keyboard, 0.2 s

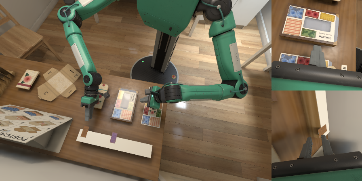R -255 699 156, -16 55 -82, -11 -83 -54, 25. L 36 697 252, -60 79 13, 20 -1 98, 0. Base. Camera 781, 0 91 41, 100 0 0

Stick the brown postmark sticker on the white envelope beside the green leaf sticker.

R> a6 f3 s11 k1 q1
